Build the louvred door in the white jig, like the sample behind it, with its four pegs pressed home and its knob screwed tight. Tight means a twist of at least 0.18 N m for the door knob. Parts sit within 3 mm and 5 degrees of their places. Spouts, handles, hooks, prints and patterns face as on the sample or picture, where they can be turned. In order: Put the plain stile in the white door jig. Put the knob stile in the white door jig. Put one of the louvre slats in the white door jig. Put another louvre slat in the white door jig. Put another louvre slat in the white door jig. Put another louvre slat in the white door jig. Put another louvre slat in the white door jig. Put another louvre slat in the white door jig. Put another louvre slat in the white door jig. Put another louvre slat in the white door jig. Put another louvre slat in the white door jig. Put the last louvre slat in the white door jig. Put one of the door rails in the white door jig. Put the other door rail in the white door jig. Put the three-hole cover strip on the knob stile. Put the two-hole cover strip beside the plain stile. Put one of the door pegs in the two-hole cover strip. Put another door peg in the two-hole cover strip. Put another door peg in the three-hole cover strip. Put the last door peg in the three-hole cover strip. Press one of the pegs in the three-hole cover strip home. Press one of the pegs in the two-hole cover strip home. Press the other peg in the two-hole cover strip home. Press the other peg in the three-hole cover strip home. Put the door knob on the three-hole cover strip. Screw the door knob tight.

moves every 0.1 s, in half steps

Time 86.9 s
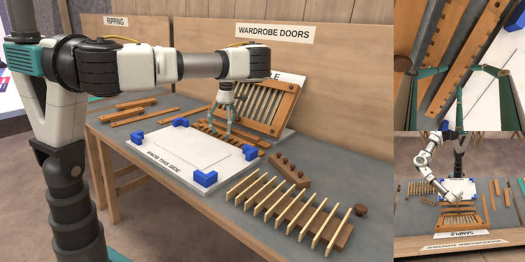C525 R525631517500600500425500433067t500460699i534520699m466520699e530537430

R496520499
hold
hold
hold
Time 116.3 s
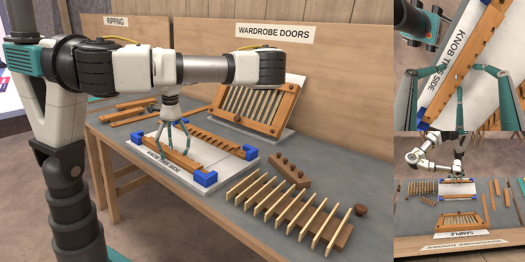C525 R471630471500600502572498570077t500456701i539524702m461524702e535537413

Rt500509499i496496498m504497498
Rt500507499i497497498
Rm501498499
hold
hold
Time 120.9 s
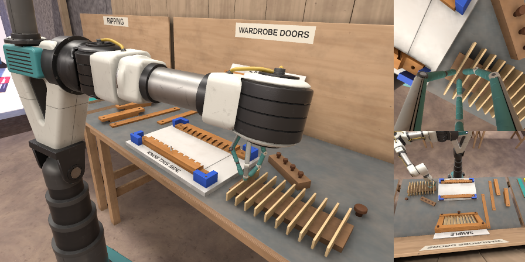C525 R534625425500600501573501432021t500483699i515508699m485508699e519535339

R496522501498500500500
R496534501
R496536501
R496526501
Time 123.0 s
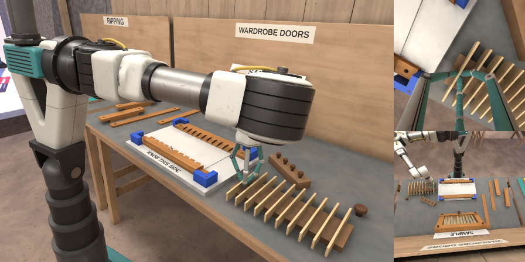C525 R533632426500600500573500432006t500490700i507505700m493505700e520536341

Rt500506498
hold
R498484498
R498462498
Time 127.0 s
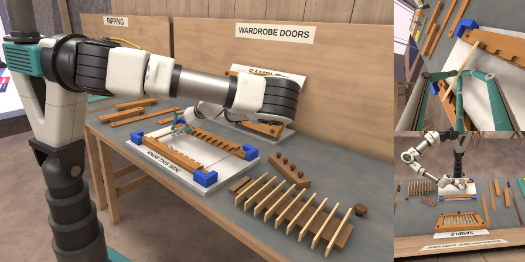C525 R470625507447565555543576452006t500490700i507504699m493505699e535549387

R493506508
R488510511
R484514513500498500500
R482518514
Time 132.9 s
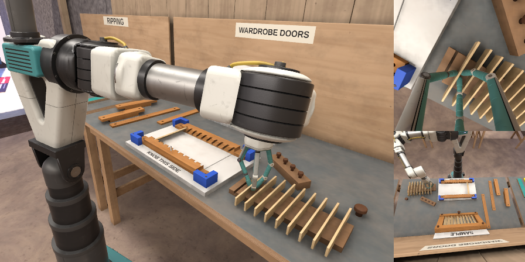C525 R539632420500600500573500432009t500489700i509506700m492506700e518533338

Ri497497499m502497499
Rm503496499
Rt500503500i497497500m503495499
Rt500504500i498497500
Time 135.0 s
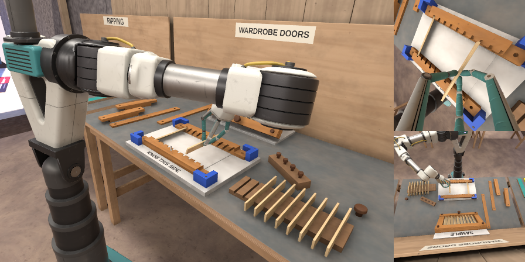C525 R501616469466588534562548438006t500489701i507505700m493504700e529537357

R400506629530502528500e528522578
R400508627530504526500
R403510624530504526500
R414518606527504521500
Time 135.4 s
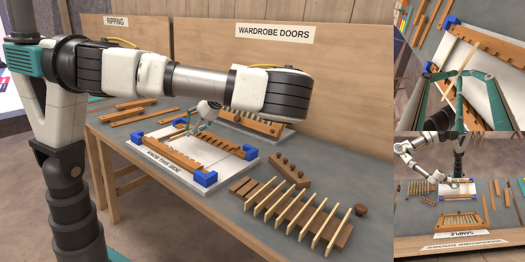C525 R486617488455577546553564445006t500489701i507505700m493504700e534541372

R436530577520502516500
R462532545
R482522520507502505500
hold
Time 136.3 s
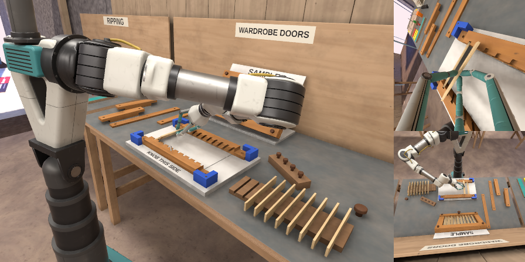C525 R476622502449566555546575452006t500489701i507505700m493504700e534547380

R498504498503496493500
R498506498503496493500
R498506498
R493506497502498498500
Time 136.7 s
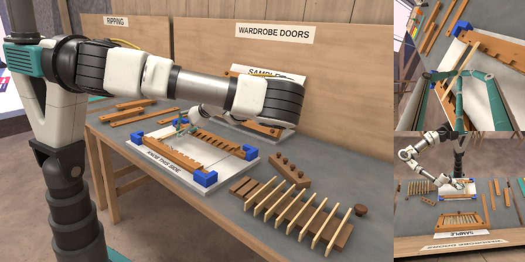C525 R476623502450567555549574454006t500489701i507505700m493504700e534548380

R493506497
R493504497500500500500
R494502499498500502500
R496502499496500503500
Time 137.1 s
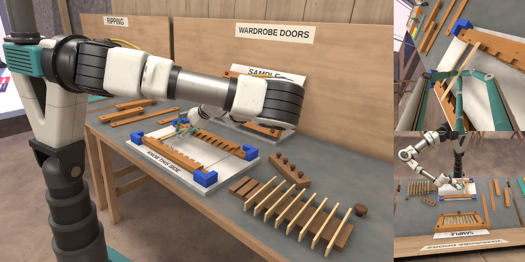C525 R475624501450567555548574454006t500489701i507505700m493504700e534548380

R498502500496500503500
R498502500496500503500
R496502503
R495504505
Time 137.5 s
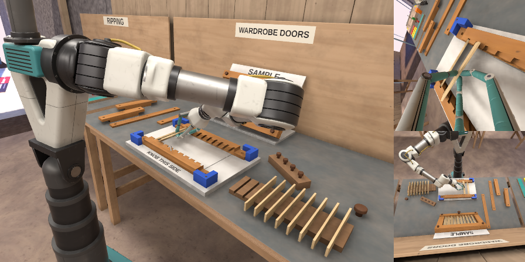C525 R475625501449567554547574453006t500489701i507505700m493504700e534549381

R491506508
R488510511
R484514513
R483518516
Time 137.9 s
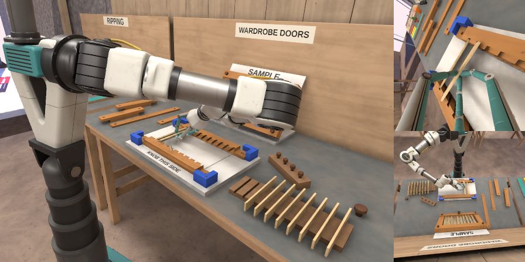C525 R474627503449567553547574452006t500489701i507505700m493504700e534550383

R483518516
R484516513
R486512511
R489508506
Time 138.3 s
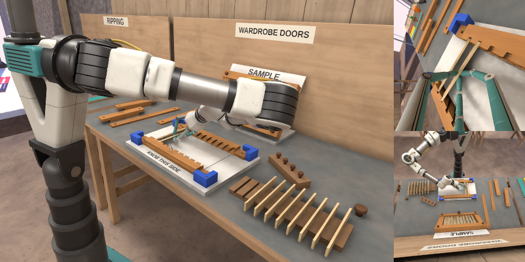C525 R472630506449567553547574452006t500489701i507505700m493504700e535552386

R493504504
hold
hold
hold
R496498501t500501500i501500500m499500500
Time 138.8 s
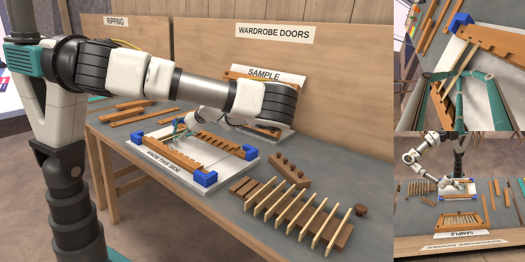C525 R471630506449567554547574452006t500489701i507505700m493504700e534552387

Rt500501500i500500501m500500501
R501492496t500499500i501500500m499500500
R506484491t500498500i502500500m499500500
R514464481t500498499i502501499m498501499
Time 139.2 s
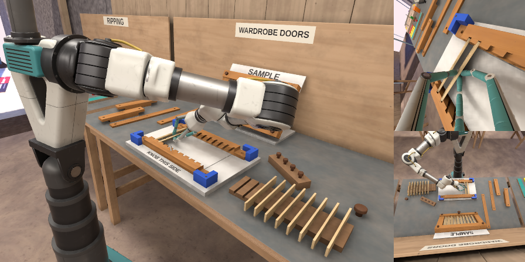C525 R472629505449567553547574452009t500487701i509505700m492505700e535552386

R523444471t500497500i503502500m497501500
R537436451495500495500t500494500i506503500m493503500
R553440430488498490500t500496500m495503500e495444427
R569456408480498484500t500499499e490446420
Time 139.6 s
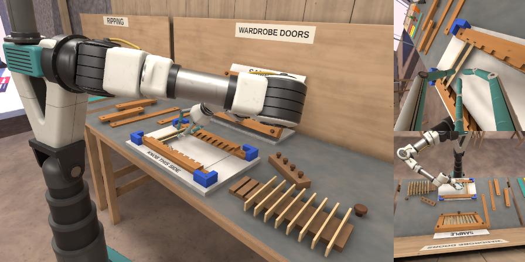C525 R478621499450569552549572451021t500482701i514508700m486508700e534546378

R580472393477498480500e484450411
R588486384475498477500
R591492379475498477500
R591494377475498477500
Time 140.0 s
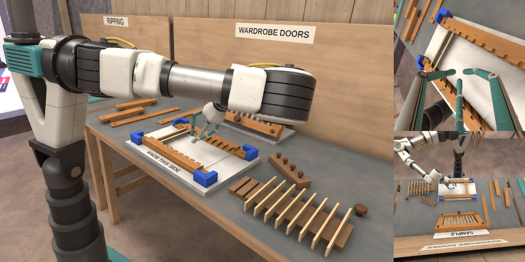C525 R495619478460582541558557442021t500483700i515509700m486509700e531539364

R591494377475498477500
R591494379472498475500
R591494379472498475500
R591494379472498475500
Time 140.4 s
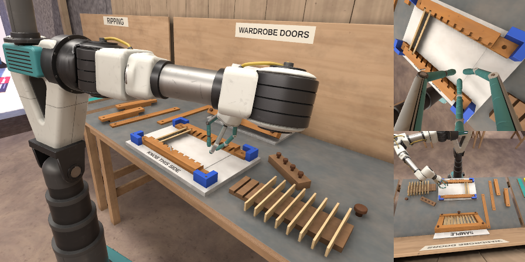C525 R511619457471591529565540436021t500483700i515509700m486509700e526536351

R591494379474498475500
R591494379474498475500
R591494379474498475500
R591494379474498475500
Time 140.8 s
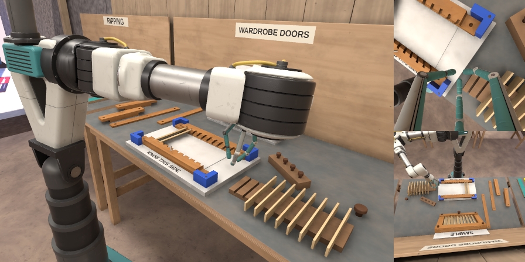C525 R527619437484598515570522432021t500483700i515509700m486509700e520533341

R589496379475498477500
R585502386475498477500e471496461
R575510399477498480500
R554524427485498485500
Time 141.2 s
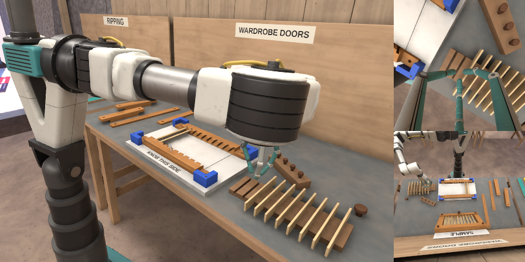C525 R542620418496600503573505432021t500483700i515509700m486509700e515532334

R529536455490500490500
R512530481
hold
hold
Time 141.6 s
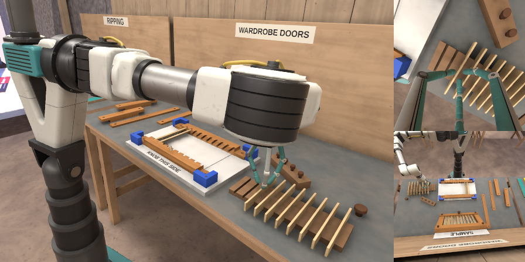C525 R545625414499600500573500431021t500483700i515509700m486509700e514532333

hold
hold
R496512501
R496524501
R498536500
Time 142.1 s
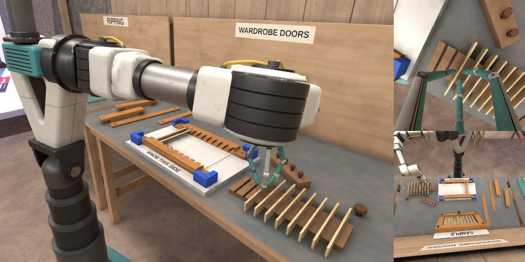C525 R545627414500600500573500431021t500483700i515509700m486509700e515532334

R498536498
R498526498
hold
hold
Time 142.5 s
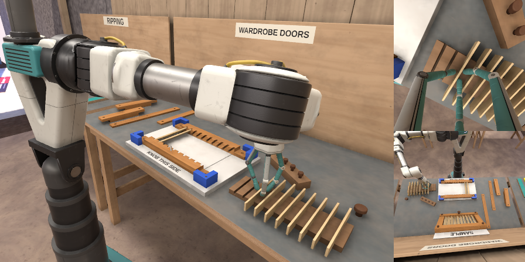C525 R545632414500600500573500431021t500483700i515509700m486509700e516532335

hold
R496498501
hold
Rt500503500i497498500m503498500
hold
Ri497498500
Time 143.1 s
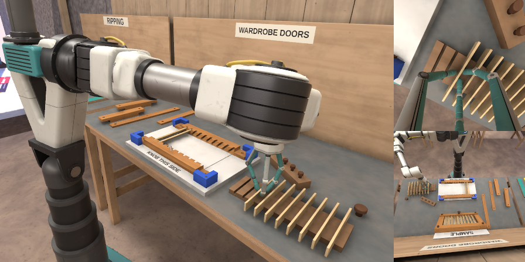C525 R545632414500600500573500431017t500485700i513507700m488507700e516532335

Rt500503500i496498500m503498500
Rt500503500i496498500m503498500
Rt500504500m503498500
Rt500503500m502498500
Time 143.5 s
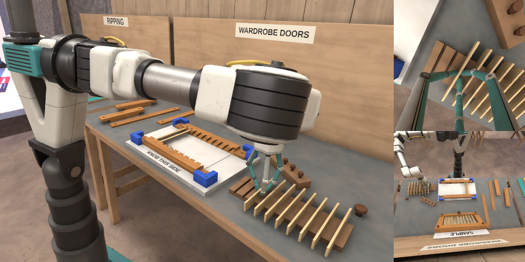C525 R545632414500600500573500431010t500488700i509506700m490506700e516532335

Rt500504499i498498499m503498499
Rt500505499i497497499m504497499
Rt500506498i497496498m505496498
Rt500506498i497495498m504495498
Rt500506498m502495498
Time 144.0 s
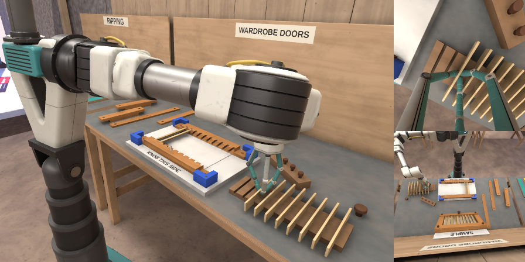C525 R545632414500600500573500431006t500490700i507505700m493505700e516532335

Ri498494499m501494499
Rm500495499
R498494498
R498474498
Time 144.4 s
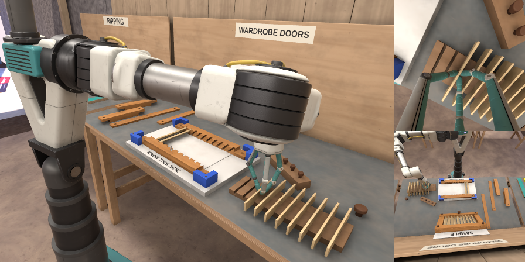C525 R545632414500600500573500431006t500490700i507504700m493504699e516532335

R496448501502500500500
R488416513504500501500
R474400530508500507500e494506493
R450416564513500514500
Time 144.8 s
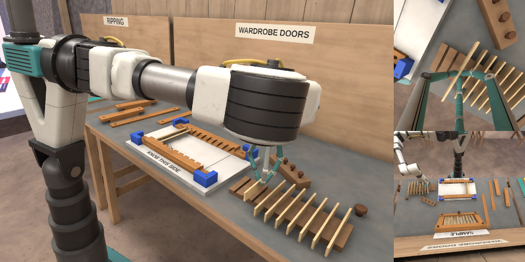C525 R544621416499600502573502431006t500489700i507504700m493504699e514532333

R428448595519502521500
R409478615524502526500
R401494625526502527500
R398500627528504529500
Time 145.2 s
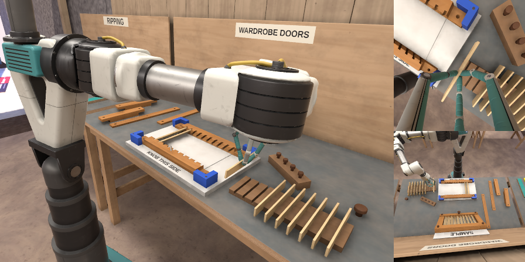C525 R531615433487598513571519432006t500489700i507504700m493504699e518533338

R398504629528504529500
R398504629530504528500
R398506629530504528500
R398506627530502528500
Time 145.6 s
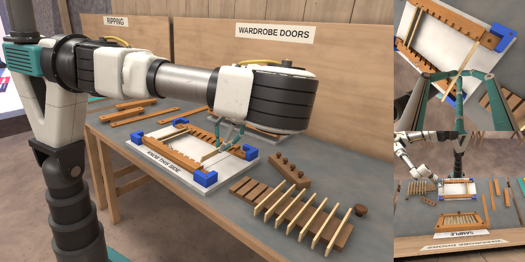C525 R513616455472592528565540435006t500489700i507504700m493504699e524534348

R398506627530502528500
R398506627530504528500
R398508627530504528500
R398508627530504526500e529528580
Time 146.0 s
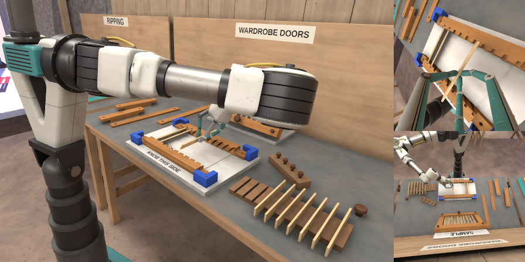C525 R498616474460582541557557441006t500489700i507504700m493504699e530538360

R404512620528504525500
R425522593523504520500
R449534562515502513500
R472530530509502506500
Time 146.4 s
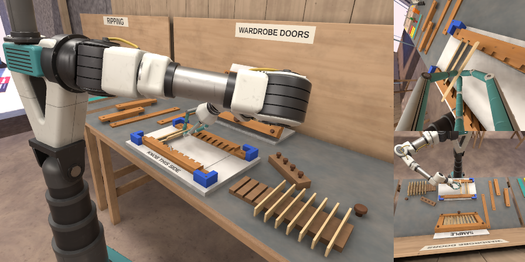C525 R483618493450569552547572449006t500489700i507504700m493504699e533543372

hold
hold
hold
hold
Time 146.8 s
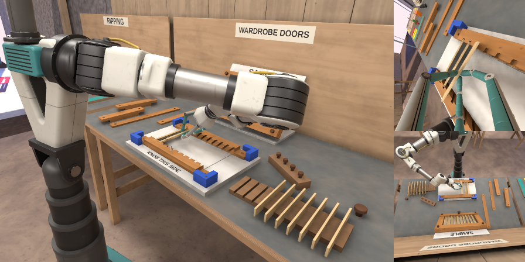C525 R481622496449567554546574451006t500489700i507504700m493504699e534545374

R498500498501500496500
R498502498503500493500
R498504498504500491500
R498506498
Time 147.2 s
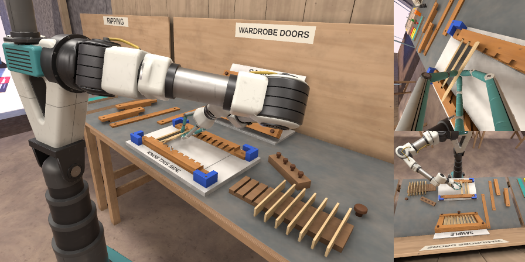C525 R481622496451568555548574452006t500489700i507504700m493504699e534545373

R495506497
R493506497
R493504497498500500500
R496502499496500503500
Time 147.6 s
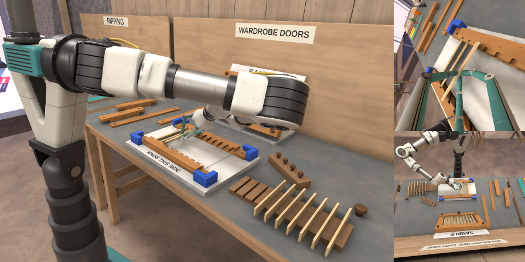C525 R481624496452568555549573452006t500489700i507504700m493504699e533545373

R496502499
R498502500496500503500
R496502501
R496502503498500502500
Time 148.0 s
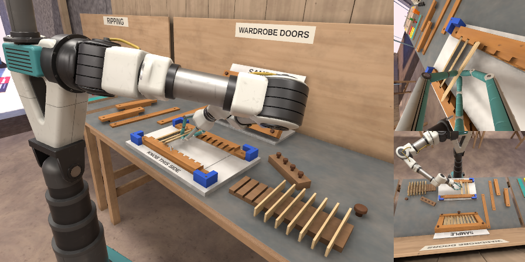C525 R481624496451568554547573451006t500489700i507504700m493504699e534545374

R493504506
R491506508
R488510513
R486514513
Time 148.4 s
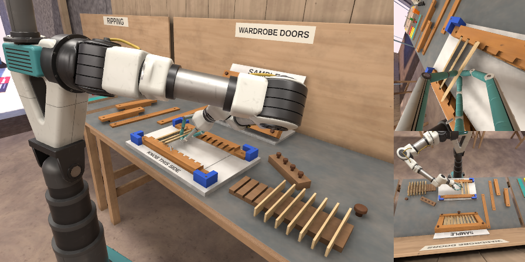C525 R480626497450568554547574451006t500489700i507504700m493504699e534546376

R485516515
R482518514
R482516514
R486514511
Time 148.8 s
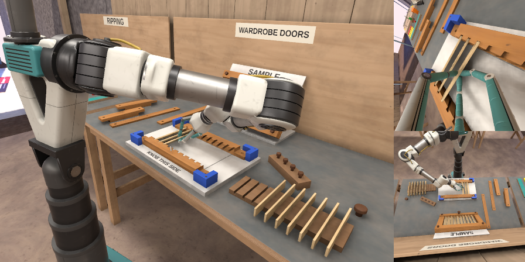C525 R478629499450568554547574451006t500489700i507504700m493504699e534548379

R489508508
hold
hold
hold
Rt500502500i501500500m499500500
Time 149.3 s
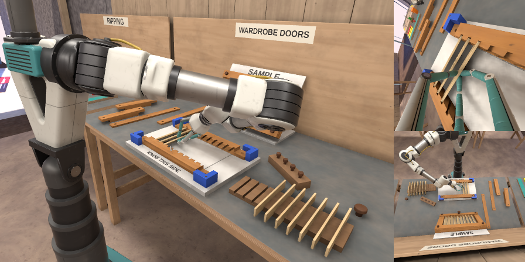C525 R477630500450568554547574451006t500489700i507504700m493504699e534549381

Rt500501500i501500500m499500500
R501492496t500499500
R506484491i501500500m499500500
R514464481t500498500i502500500m498500500
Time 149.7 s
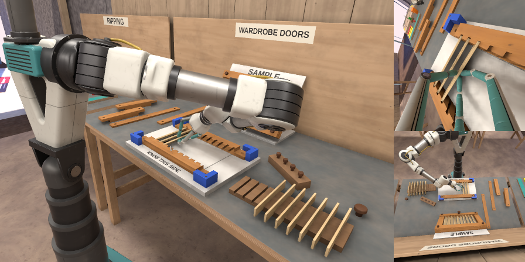C525 R477630500450568554547573451008t500488701i508505700m492505700e534549380

R523446471498500498500t500498500i503501500m497501500
R537436451493498495500t500495500i506503500m495503500
R551440430488498490500t500496499m495503500
R569458408483498485500
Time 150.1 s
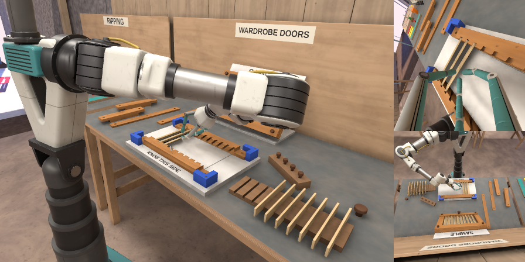C525 R483621493452570552549571449019t500483700i513508700m487508700e533543372

R582474391477498480500t500500499
R590486383475498479500
R591490379475498477500
R593494378475496477500
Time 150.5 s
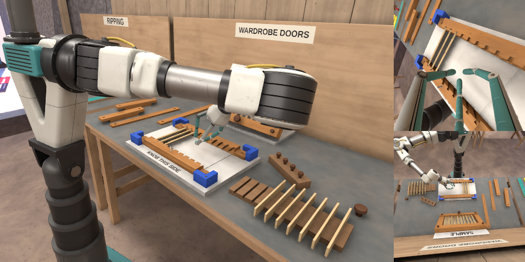C525 R498619475460581542556558442021t500483699i514508700m485509700e529538357

R593494378475496477500
R593494378473496477500
R591494379473498477500
R591494379472498475500
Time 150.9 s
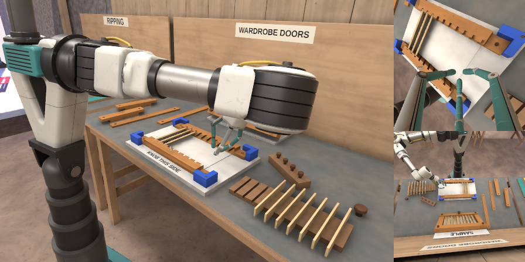C525 R515619454470591530564542436021t500483699i515508700m485509700e524534346

R591494379474498475500
R591494379474496475500
R591496379475498477500e467500452
R591496379475498477500e469506459
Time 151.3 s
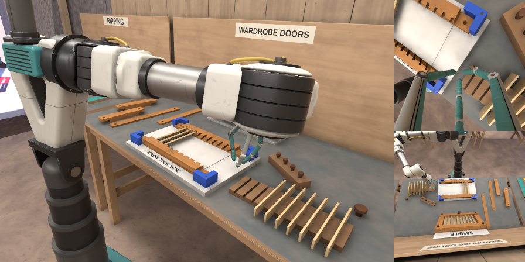C525 R531619434483597517570524432021t500483699i515508700m485509700e518532338

R590498381475498477500
R585502386475498477500
R575510397477496478500
R554524425485498485500
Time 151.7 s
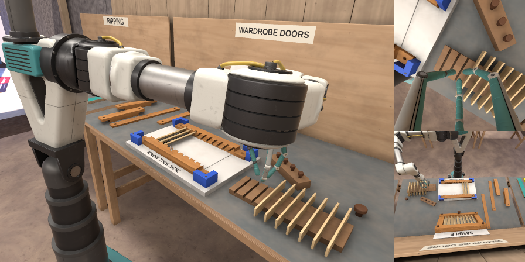C525 R545620417494600505572508431021t500483699i515508700m485509700e513532332

R532534457490498490500
R512528481
R503516493
hold
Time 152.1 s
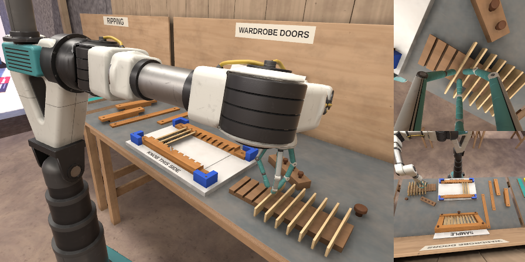C525 R551625409499600499573500432021t500483699i515508700m485509700e513531331

hold
hold
R496510501
R496524503502500500500
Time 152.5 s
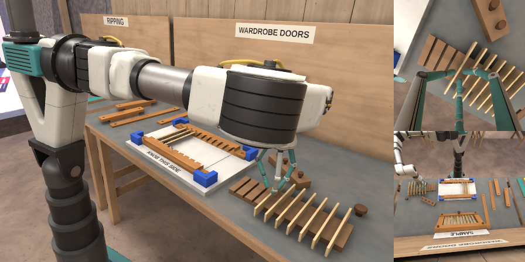C525 R551625409500600499573500432021t500483699i515508700m485509700e513531331

R498536502
R498538500502502500500
R498526500
hold
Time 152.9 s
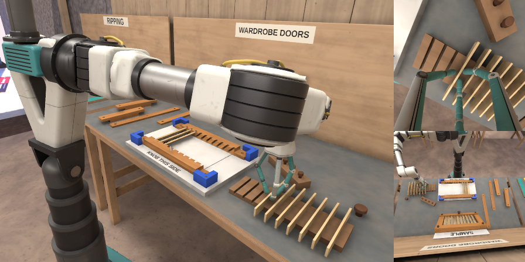C525 R551631409500600500573500431021t500483699i515508700m485509700e514532332

hold
hold
hold
Rt500502501i497498500m502498501
hold
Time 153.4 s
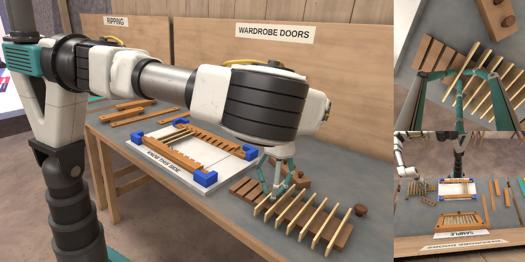C525 R551632409500600500572500431020t500483700i514508700m486508700e514532332

Rt500502501i497498500m503498500
Rt500504500i496498500m504498499
Rt500504499m505498499
Rt500505499i497498499
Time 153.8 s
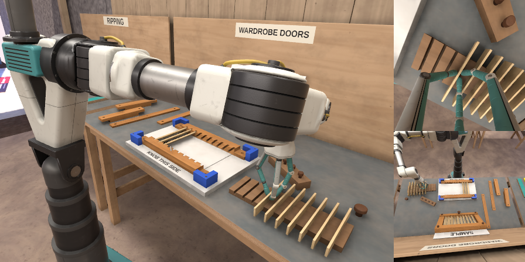C525 R551632409500600500572500431010t500488700i509506700m491506700e514532332

Rt500504499
Ri498498499m502498499
Rt500504499i497497499m503496499
hold
